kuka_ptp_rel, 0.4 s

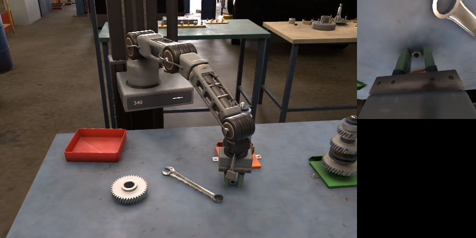R joints -14 78 38 0 63 -144, 672 158 17, 0 0 -100, -37 -93 0, 31. Torso joints 531. Base. Camera 1355 -216 636, -85 25 -47, 28 96 0

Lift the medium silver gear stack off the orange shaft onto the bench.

PTP_REL {A1 -0.25, A2 -9.68, A3 7.42, A4 0.00, A5 2.22, A6 -0.23}
GRIP(81.7)
